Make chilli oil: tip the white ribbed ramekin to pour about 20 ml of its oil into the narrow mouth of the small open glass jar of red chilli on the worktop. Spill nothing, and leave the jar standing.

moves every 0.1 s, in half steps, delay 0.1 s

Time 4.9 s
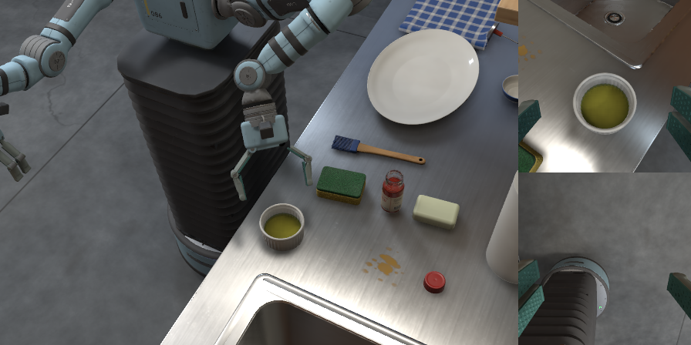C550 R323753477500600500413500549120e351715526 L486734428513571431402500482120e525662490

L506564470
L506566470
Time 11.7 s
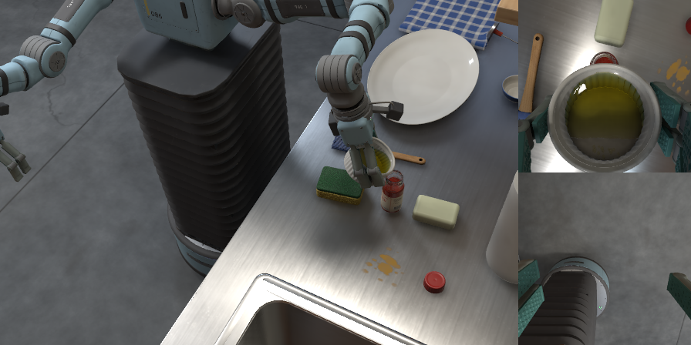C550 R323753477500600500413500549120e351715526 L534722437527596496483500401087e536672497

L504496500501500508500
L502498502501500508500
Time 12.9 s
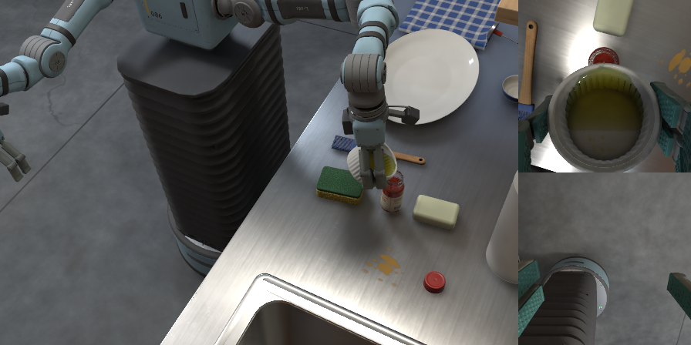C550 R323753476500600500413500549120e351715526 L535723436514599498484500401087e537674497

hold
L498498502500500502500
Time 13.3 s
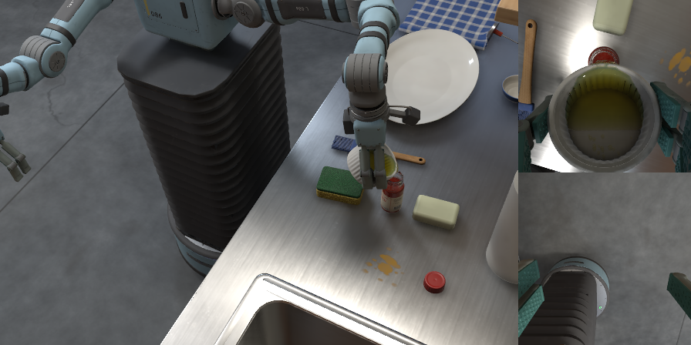C550 R323753476500600500413500549120e351715526 L535723436513599498483500401087e537675497

hold
L500498500500500502500
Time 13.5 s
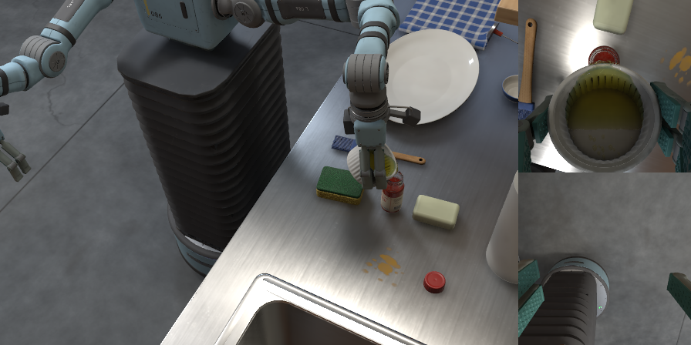C550 R323753476500600500413500549120e351715526 L535724437512599499484501401087e537674497

hold
L500498502500500502500
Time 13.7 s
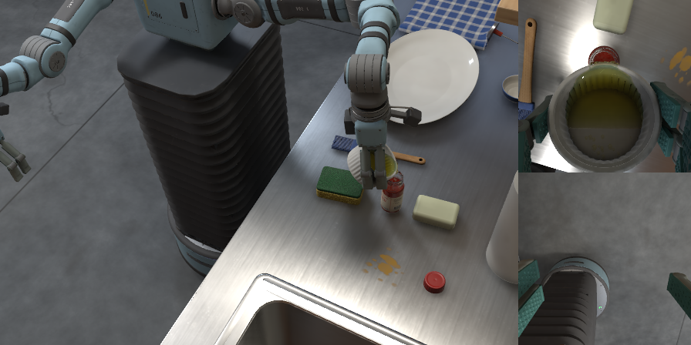C550 R323753476500600500413500549120e351715526 L535724436511599498483500401087e537674497

L500498502
L500498502500500502500
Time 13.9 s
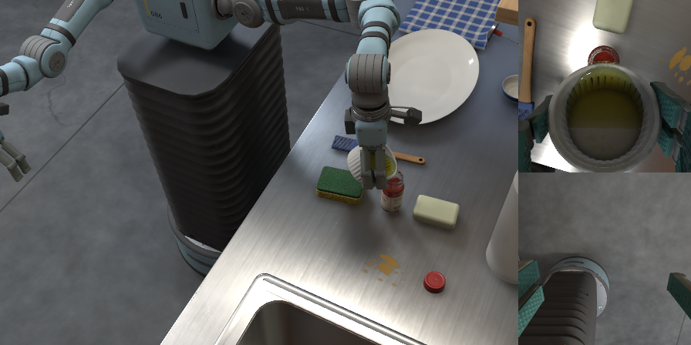C550 R323753476500600500413500549120e351715526 L535724436511599498483500401087e537675497

L498498502500500502500
hold
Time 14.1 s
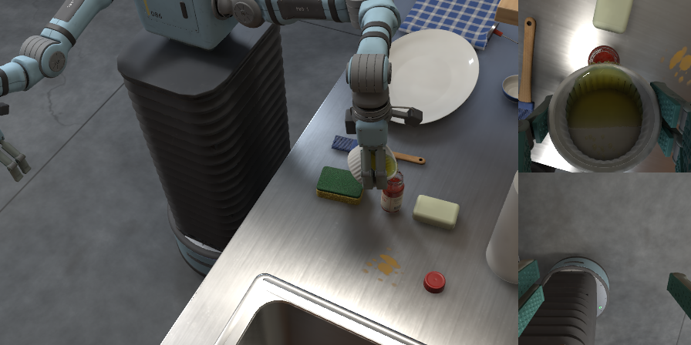C550 R323753476500600500413500549120e351715526 L535724436510600498483500401087e537675497

L500498500502500502500
L500498500502500504500
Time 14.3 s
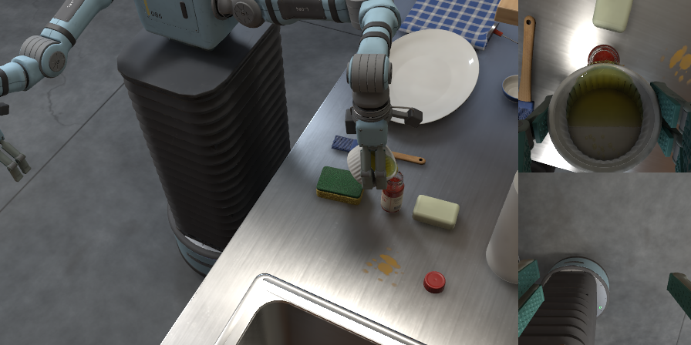C550 R323753476500600500413500549120e351715526 L535724436509600499483500401087e537674497

hold
hold
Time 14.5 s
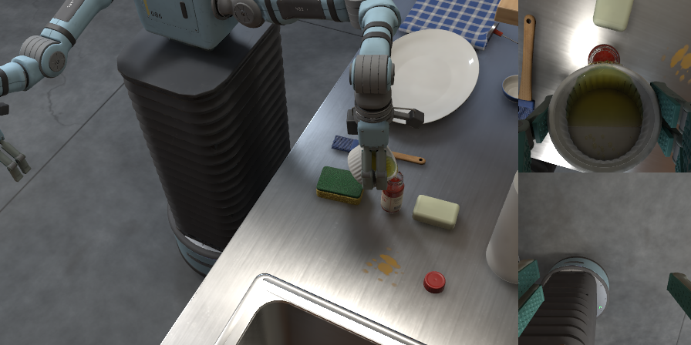C550 R323753476500600500413500549120e351715526 L535724436508600499484500401087e536674496

L500496502500500502500
hold
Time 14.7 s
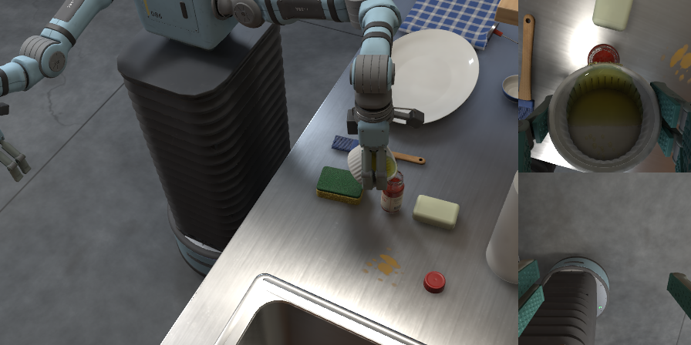C550 R323753476500600500413500549120e351715526 L535724436507600499483500401087e537674496

L500498502500500502500
L500498502500500502500
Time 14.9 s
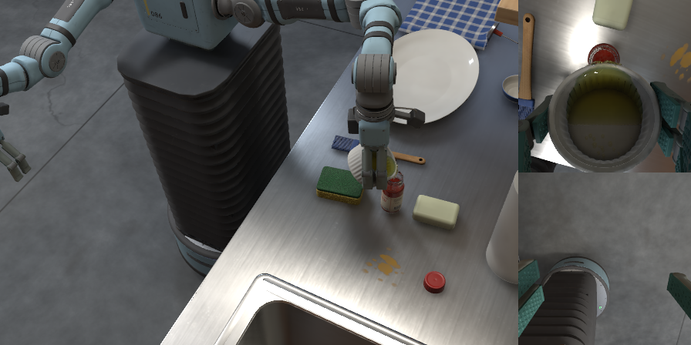C550 R323753477500600500413500549120e351715526 L535724436507600499483500401087e537674496

hold
L500498500500500502500
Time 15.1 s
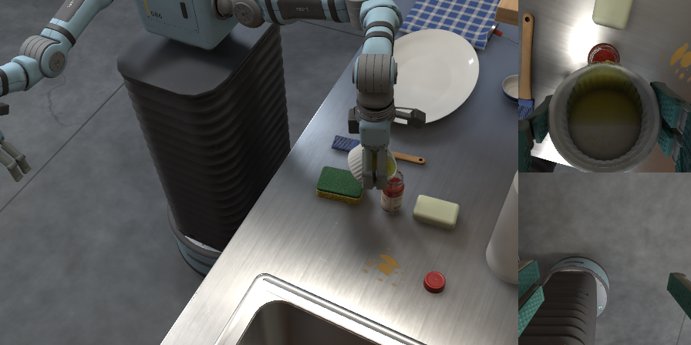C550 R323753476500600500413500549120e351715526 L535724436506600499483500401087e537675497

L500498500500500502500
L500498502500500502500
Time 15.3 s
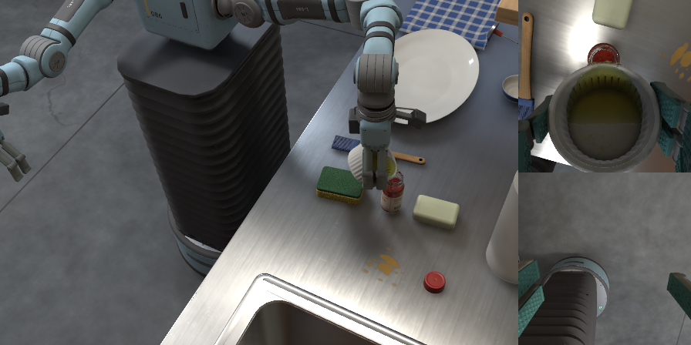C550 R323753476500600500413500549120e351715526 L535724436505600499483500401087e537675496

L500498502500500502500
L500498502502500502500
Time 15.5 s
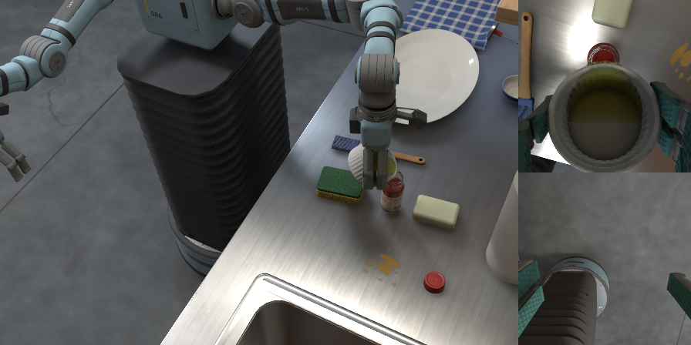C550 R323753476500600500413500549120e351715526 L535724436504600499483500401087e537675497

hold
hold
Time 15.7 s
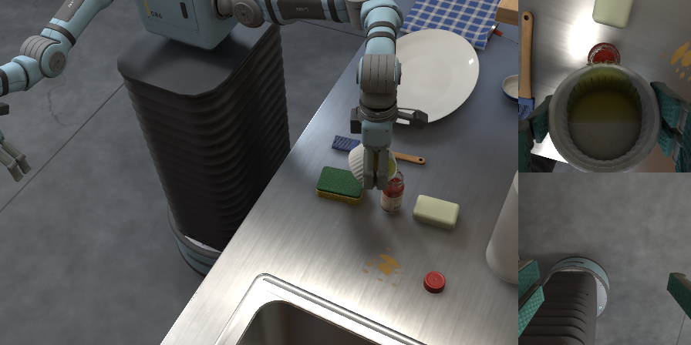C550 R323753476500600500413500549120e351715526 L535724437504600500483501401087e536674496

hold
hold
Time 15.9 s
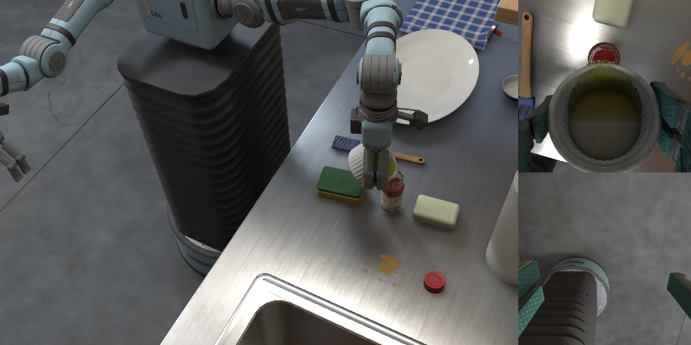C550 R323753476500600500413500549120e351715526 L535724436504600500483500401087e536674496

hold
hold
